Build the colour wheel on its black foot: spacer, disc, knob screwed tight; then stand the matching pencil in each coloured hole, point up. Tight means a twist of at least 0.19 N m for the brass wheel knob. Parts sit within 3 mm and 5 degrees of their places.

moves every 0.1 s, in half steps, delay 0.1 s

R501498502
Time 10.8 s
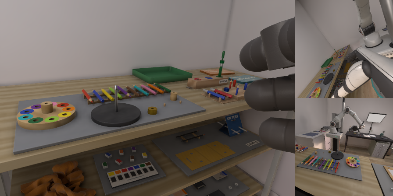C521 R501507269460535585589493545136t521485675i530648677m506649678r482650673l460647646e566432250

Ri499500500m500498500
Ri497500500m500473498r500485502l500497502
Ri494500500m501437479r501441491l502469509
Ri493500499m502424446r502417458l509424494
Rm503448440r503433425l510416454
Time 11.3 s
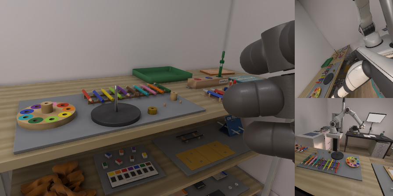C521 R500507269460535585589493545125t521485675i526648677m506614673r482623674l461636651e566433250

Rm502480459r502471437l506449436
Rm501496485l501487453
Rm500499491r501500493l500501482
Rr501500497l500502494
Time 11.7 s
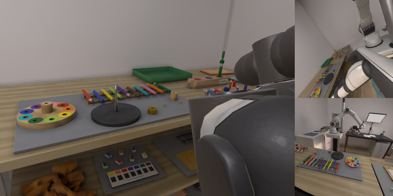C521 R500507269460535585589493545097t521484675i522643678m509562611r485557596l469554590e566433250

Rl501501496 B504500500
B514500500
Rl501500498 B528500500
B540500500
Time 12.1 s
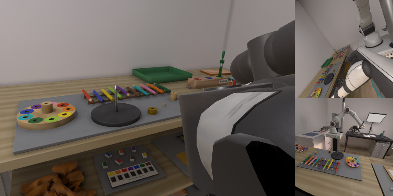C521 R500507271460535585589493545097t521484675i522643678m509562606r486557594l470555586e564433252

B550500500
R502500504 B557500500
B560500500
B561500500
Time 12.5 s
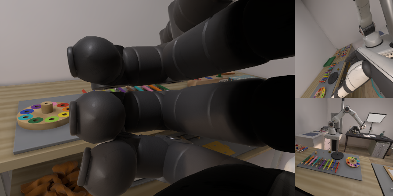C521 R486507292460535585589493545097t521484675i522643678m509562606r486557594l470555585e549432276

B557500500
B550500500
B542500500
B530500500
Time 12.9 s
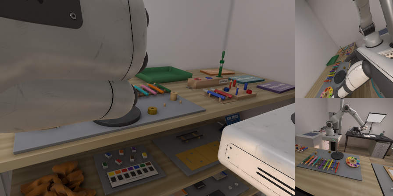C521 R473507313460535585589493545097t521484675i522643678m509562606r486557594l470555585e537432295

B517500500
hold
hold
hold
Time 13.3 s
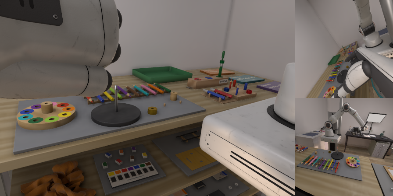C521 R470507318460535585589493545097t521484675i522643678m509562606r486557594l470555585e535433298

hold
hold
R509502516500498496500t500505501i500497500
R518504531501496487500t500510501i500491500
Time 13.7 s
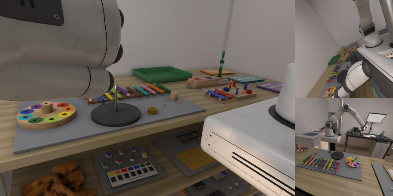C521 R470507317460535585589493545097t521484675i522643678m509562606r486557594l470555585e535433298

R530510554501492478500t500514501i500492499
R541516574502490469500t500513500i500494498
R549522588500492465500t500512500i500493499
R550526589496494467500t500512500i500488500
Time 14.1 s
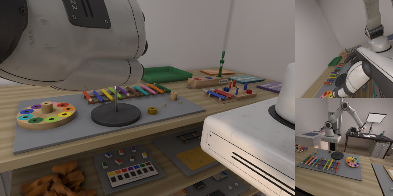C521 R477511331462542582583476551074t522501677i522631678m509562606r486557594l470555585e540426305

R551528591493498468500t500513500i500486500
R551530591489500470500t500512500i500487500
R549530592484504474500t500511500i500487500
R549530592482508479500t500510500i500488500
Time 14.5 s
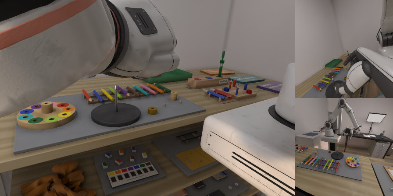C521 R488518350470555578574461555050t522517677i522614678m509562606r486557594l470555585e544420314

R549530592479510483500t500509500i500488500
R548530590477514488500t500509500i500489500
R549530592474518492500t500509500i500496500
R549530592474522496500t500509500i499496500
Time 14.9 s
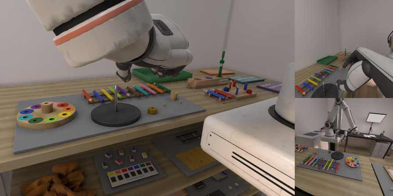C521 R498525367481567572573461556033t522527677i522601678m509562606r486557594l470555585e548416322

R551532591474526500500t500507499i500491499m500500498r499501498l500500499
R550532589474528505500t499500500i500499500m500501500r499500500l500500499
R549532592475530509500t500504499i500496499m500501500
R549534592477530512500t500500501i499503500m500500501r500500501l500500501
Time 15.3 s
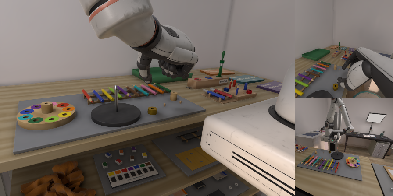C521 R509533387493580559583472548021t521536676i522594678m509562604r486557593l470555584e553413334

R550534589478532514500
R552534589479532518500
R548536586482532519500l501500500
R544536577485528515500
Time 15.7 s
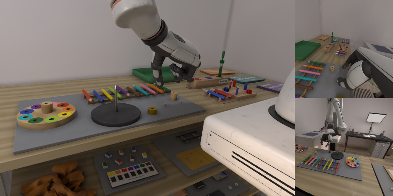C521 R521543408495590544596491528022t521536677i522597678m509562605r486557594l469555585e557412346

R534528557491520510500
R522516534496514506500
R510508518499508503500
hold
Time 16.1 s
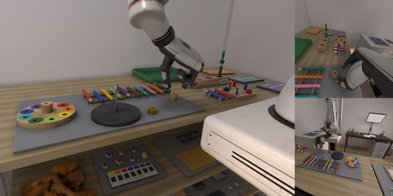C521 R527549418494592539599499516022t521536677i522597678m509562605r486557594l470555585e557413351

hold
R502498499
hold
hold
R502498499
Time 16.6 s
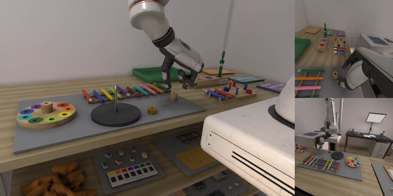C521 R528549419495592539599500514022t521536677i522597678m509562605r486557594l470555585e557413352

R504498498
hold
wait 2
R500502504
R500508509
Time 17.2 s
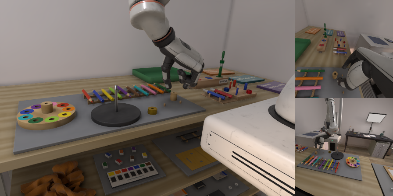C521 R528549419495592539599500514022t521536677i522597678m509562605r486557594l470555585e557413352

R498516516499500503500
R496522521
R496524521
R497524519
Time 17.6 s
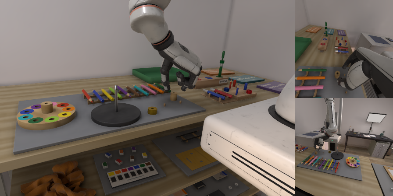C521 R527553423494592538599501514022t521536677i522597678m509562605r486557594l470555585e553415356

R498520516
R499518513
R501514506
R502510504
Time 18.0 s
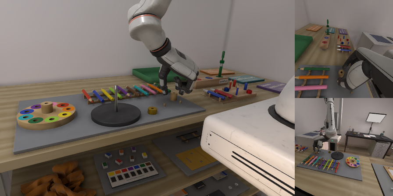C521 R526558426494592538599501514022t521536677i522597678m509562605r486557594l470555585e550417358

hold
hold
hold
Rt500507499i500497500
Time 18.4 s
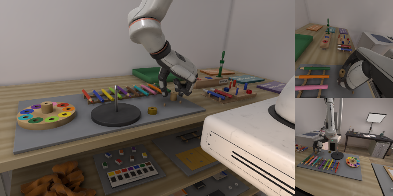C521 R526559427494592538599501514022t521536677i522597678m509562605r486557594l470555585e549418359

hold
Rt500506500i500497501
Rt500503500i500497500
Rt500503500i500495500
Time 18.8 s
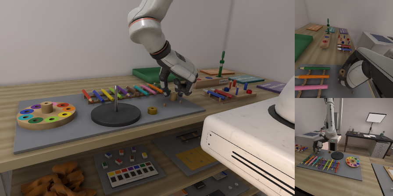C521 R526559426494592538599501514014t522543677i522595678m509562605r486557594l470555585e549418359

Rt500504500i500494500
Rt500504500
Rt499500500
Rt500503499i500495499m500500499r500500499l500500499
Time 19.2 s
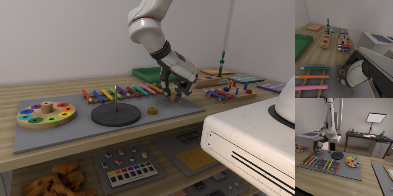C521 R526559426494592538599501514009t522545677i522590679m509562605r486557594l470555585e549418359

Rt501508497i501491497m500500496r500500496l500500496
Rt501513496i501488496m500500495l501500496
Rm500500495r500500496l501501496
Ri502489497m500500495r500500496l501501496
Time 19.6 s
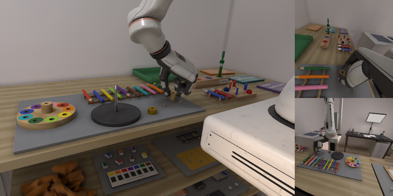C521 R526559426494592538599501514008t521546676i522588678m509562601r486557590l470556581e549418359

Rm500500496r500500496
Rm500500496r500501496l501501497
Rm500500496r500501496l500501497
Rt502512497m500500496r500501496l500501497
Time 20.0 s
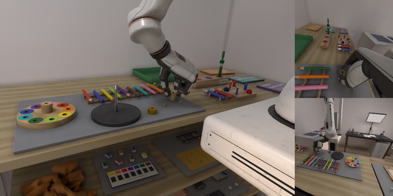C521 R526559426494592538599501514008t521546676i522588678m509562596r486557585l470557577e549418359

R502496499m500500496r500501496l500501497
R499490498m500501496l500501497
R492478492500496500500r499502498l500501498
R482464484500492500500
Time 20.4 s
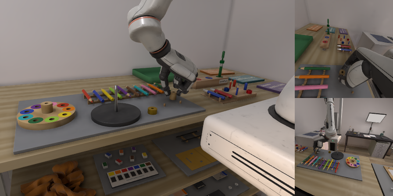C521 R526558426494592538599501515008t521546676i522588678m509563590r486558581l469559573e549418359

R467456471500486500500
R452452455500480500500m500501499r500502499
R439452446500476500500
R433454442500474500500
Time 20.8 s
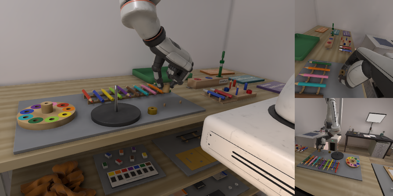C521 R515546417488592537596500529008t521546676i522588678m509564589r486561580l469559572e555413349

R430456441500472500500
R430458441500472500500
R431460443498472501500
R429460442498470501500
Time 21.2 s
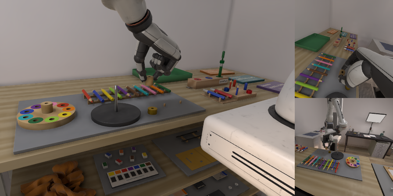C521 R498537403482592534587499549009t521546676i522588678m509564589r486561579l469559572e558411342

R430464441498470501500
R430466441499472503500
R438476448499476503500
R453490462498480501500
